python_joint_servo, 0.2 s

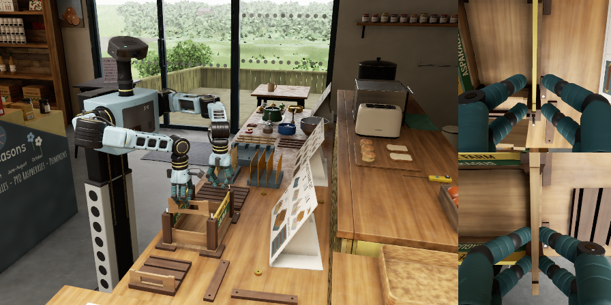R joints 107 45 -116 110 -85 71 -43, 457 -169 987, 5 1 -100, 26 -97 0, 1, tips 19 -8 130, 19 9 130, -19 9 130, -19 -8 130. L joints 94 0 -96 57 -83 87 71, 537 -30 1020, 0 0 -100, 97 26 0, 16, tips 19 16 131, 19 -16 131, -19 -16 131, -19 16 131. Torso joints 754. Base. Camera 1259 -1248 1676, -46 82 -35, 87 49 0
right.servo_j([1.872, 0.785, -2.026, 1.916, -1.487, 1.244, -0.755])
right.gripper.move(0.001)
right.move_thumb(0.019, -0.008, 0.130)
right.move_index(0.019, 0.009, 0.130)
right.move_middle(-0.019, 0.009, 0.130)
right.move_ring(-0.019, -0.008, 0.130)
left.servo_j([1.636, 0.003, -1.682, 0.998, -1.455, 1.512, 1.248])
left.gripper.move(0.016)
left.move_thumb(0.019, 0.016, 0.131)
left.move_index(0.019, -0.016, 0.131)
left.move_middle(-0.019, -0.016, 0.131)
left.move_ring(-0.019, 0.016, 0.131)
torso.move(0.754)
base.move(0.000, 0.000, 0.000)

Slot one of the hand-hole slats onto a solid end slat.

right.servo_j([1.866, 0.771, -2.028, 1.904, -1.490, 1.245, -0.752])
right.gripper.move(0.000)
right.move_thumb(0.019, 0.012, 0.118)
right.move_index(0.019, -0.023, 0.108)
right.move_middle(-0.019, -0.023, 0.109)
right.move_ring(-0.019, 0.023, 0.108)
left.gripper.move(0.015)
